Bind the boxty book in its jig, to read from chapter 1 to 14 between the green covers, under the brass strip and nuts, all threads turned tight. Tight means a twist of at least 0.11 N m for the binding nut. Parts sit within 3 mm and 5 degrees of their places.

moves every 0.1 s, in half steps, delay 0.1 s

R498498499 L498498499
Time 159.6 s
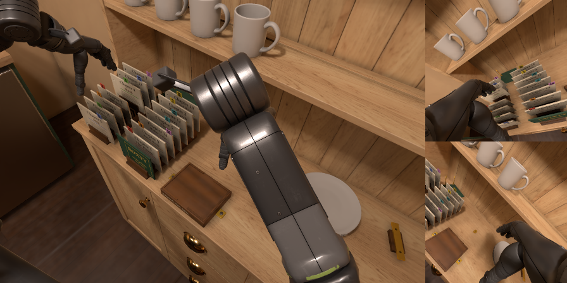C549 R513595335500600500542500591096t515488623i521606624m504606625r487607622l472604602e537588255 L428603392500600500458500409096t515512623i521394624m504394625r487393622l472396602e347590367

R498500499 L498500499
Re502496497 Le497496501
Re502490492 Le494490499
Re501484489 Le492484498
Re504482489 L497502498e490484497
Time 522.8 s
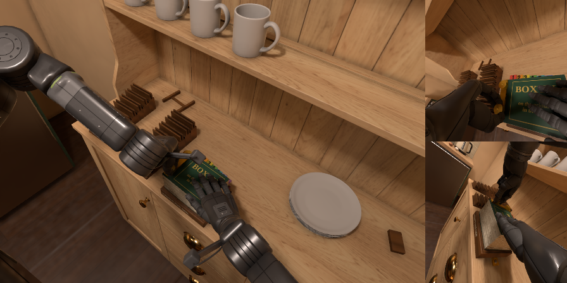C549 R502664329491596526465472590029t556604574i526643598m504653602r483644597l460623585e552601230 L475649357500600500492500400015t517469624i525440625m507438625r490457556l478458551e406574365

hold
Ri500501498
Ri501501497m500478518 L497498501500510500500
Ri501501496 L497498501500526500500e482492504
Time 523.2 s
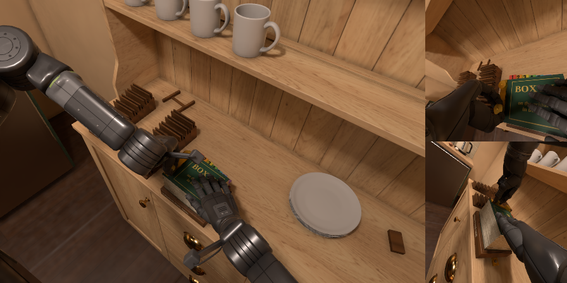C549 R502664329491596526465472590029t556604574i527643598m504653602r483644597l460623585e552601230 L475649357501600500489500401014t516469624i525440625m507438625r490457556l478458551e405574365

Ri501502495 L497498501500526500500
Ri500502495 Lt496473488
Ri500501499r500501500
hold
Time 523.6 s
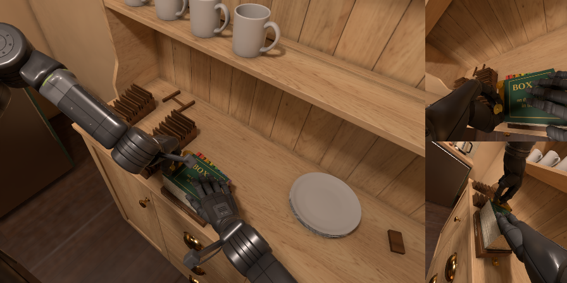C549 R502664329491596526465473590031t556604574i527645593m504654601r483645597l460623585e552601230 L475649357501600500478500403015t516469624i525440625m507438625r490457556l478458551e403573366

Ri500499503r500500501
Ri500498503 L496498502500512500500
Rm499477519 L496498502500526500500
Rr500501499 L496498502500526500500
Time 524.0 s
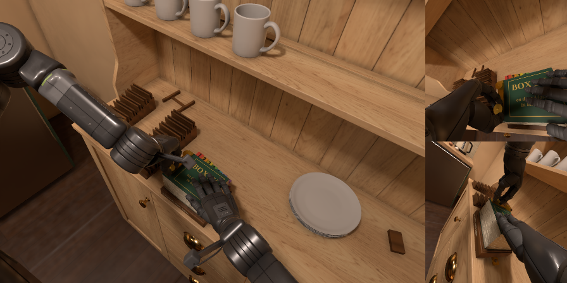C549 R502664329491596526465473590030t556604574i527644596m504654601r482646597l460623585e552601231 L475649357500600500470501405015t515469624i525441625m507438625r490457556l478458551e401573367

hold
Rr500499500
Ri500499501m500477519 Lt499472489
Rr500499501
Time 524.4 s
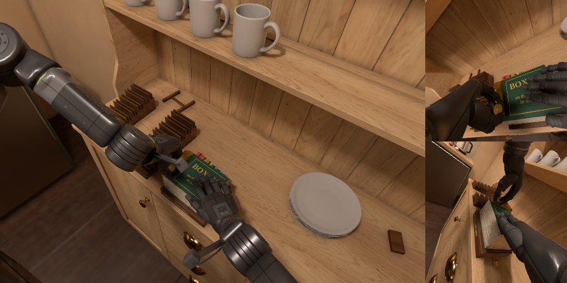C549 R502664329491596526465473590030t556604574i527644596m504654601r482645597l460623585e552601231 L475649357500600501464501407015t515469624i525440625m507438625r490457556l478458551e399573367

Ri499499502 L496498502500512500500
L496498502500526500500
L496498502498524499500
Ri500499501m500476520 L496498502498512499500
